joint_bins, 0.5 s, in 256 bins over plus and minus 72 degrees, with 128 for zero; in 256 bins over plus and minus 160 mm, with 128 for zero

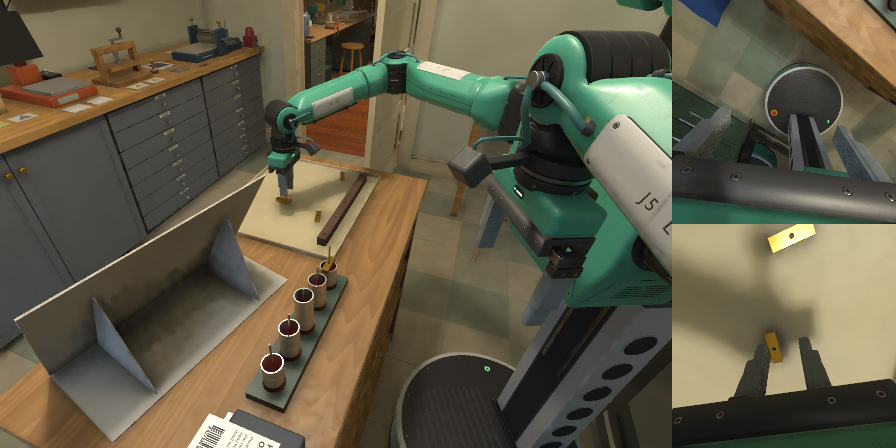R joints 91 59 -100 91 -89 80 -127, 616 -404 70, 0 1 -100, 36 93 1, 32. L joints 111 54 -72 136 125 -104 88, 332 208 330, 0 0 -100, 0 -100 0, 110. Torso joints 643. Base. Camera 557 487 614, -8 -80 -60, -100 7 3

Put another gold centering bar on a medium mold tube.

125 127 128 120 127 125 99 74 128 128 128 128 128 128 128 255 128 128 128 128
